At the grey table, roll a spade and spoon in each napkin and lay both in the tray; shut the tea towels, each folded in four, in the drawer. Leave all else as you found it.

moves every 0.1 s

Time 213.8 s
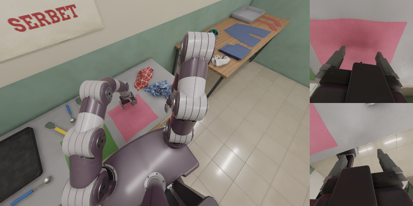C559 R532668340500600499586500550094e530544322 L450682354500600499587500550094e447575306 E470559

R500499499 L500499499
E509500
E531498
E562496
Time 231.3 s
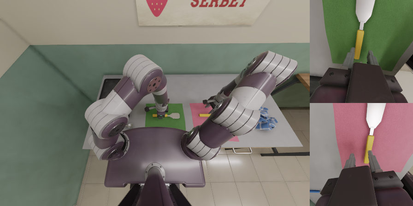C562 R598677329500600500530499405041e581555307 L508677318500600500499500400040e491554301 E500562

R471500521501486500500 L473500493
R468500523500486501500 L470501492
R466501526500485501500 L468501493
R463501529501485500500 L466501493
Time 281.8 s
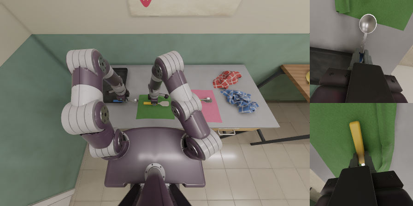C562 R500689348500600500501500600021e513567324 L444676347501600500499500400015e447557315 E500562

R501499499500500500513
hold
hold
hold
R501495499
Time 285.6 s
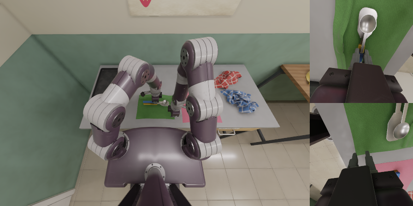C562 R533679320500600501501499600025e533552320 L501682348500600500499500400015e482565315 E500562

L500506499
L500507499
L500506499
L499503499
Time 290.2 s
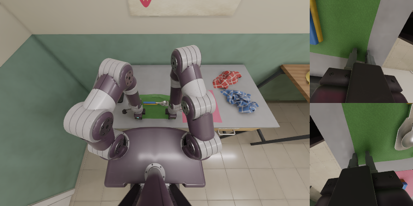C562 R529690319500600500501500600025e527563327 L472690320500600500499500400028e469563311 E500562

R500502499e500502497 Le501503500
Re500502497
hold
hold
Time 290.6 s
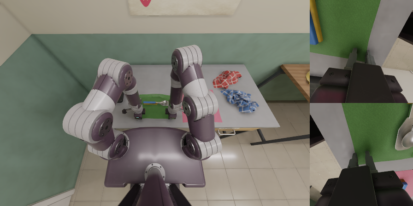C562 R529689319500600500501500600025e528562326 L472689320500600500499500400028e468563310 E500562

hold
hold
R500502501500500500494 L500502501500500500490
R500501502500500500488 L500502502500500500490
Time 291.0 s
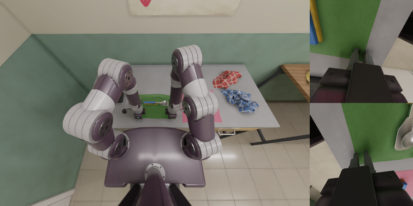C562 R529689320500600500501500600014e528562326 L472689320500600500499500400018e468563310 E500562

R500501502 L501502503501500500492
R500501502500500500495 L500502503501500500491
R500501503 L500502502500500500495
R501501503501500500495 L500502502
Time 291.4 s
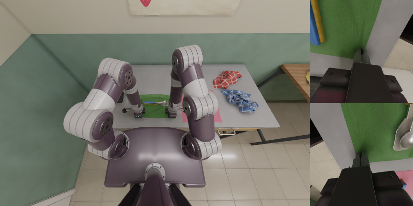C562 R529689321500600500501500600000e528562326 L472689321500600500499500400006e468563311 E500562

R501501502 L500502502500500500495
R500501502 L500502502
hold
hold
hold
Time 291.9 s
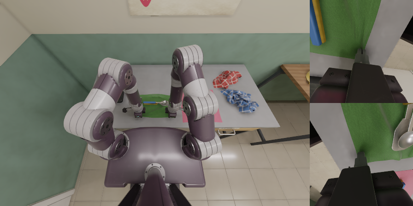C562 R529689321500600500501500600000e528562326 L472689322500600500499500400002e468563311 E500562

hold
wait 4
R500497501
R500493502500500500533
R500493505
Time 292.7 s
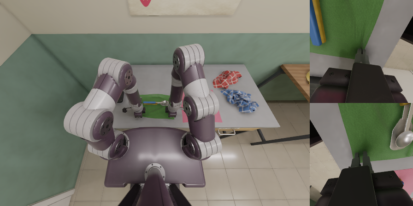C562 R529687322500600500501500600028e528561325 L472689322500600500499500400002e468563311 E500562

R500496507499500500500
R500500505
R500504501
R500506500
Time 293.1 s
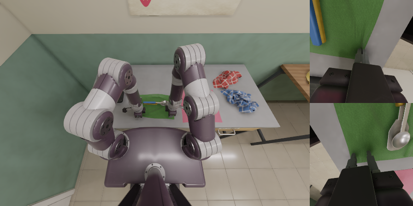C562 R529688324500600499501501600033e529560325 L472689322500600500499500400002e468563311 E500562

R500506500
R500503499
hold
hold
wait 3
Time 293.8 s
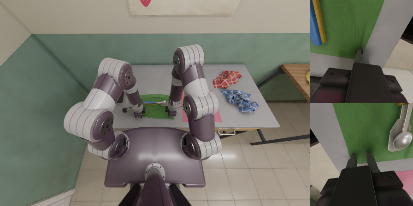C562 R530689324500600499501501600033e529562326 L472689322500600500499500400002e468563311 E500562

R500501500500500500491
hold
hold
R499501501
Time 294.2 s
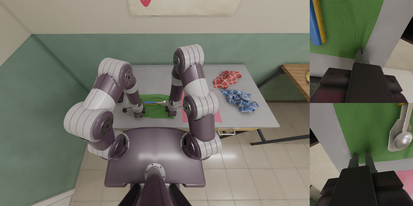C562 R530689324500600499501501600024e529562326 L472689322500600500499500400002e468563311 E500562

hold
hold
R500502500500500500495
hold
